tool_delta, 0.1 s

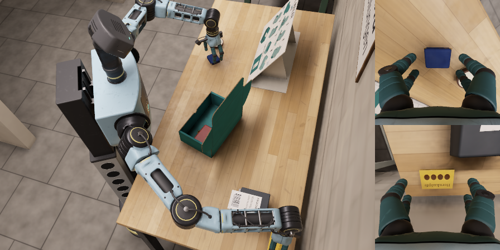R 195 1247 309, -1 100 1, 34 0 94, 112, tips 19 -64 131, 19 64 131, -19 64 131, -19 -64 131. L 2 1269 1237, -1 100 0, -40 0 92, 78, tips 19 47 131, 19 -47 131, -19 -47 131, -19 47 131. Base. Camera 2119, -9 84 54, 99 10 0

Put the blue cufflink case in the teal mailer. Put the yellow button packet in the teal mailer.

R498499541500499500493t500503501i500496501m500496501r500505501 L499499533500499500493t500496500i500505500m500505500r500495500 B500500500
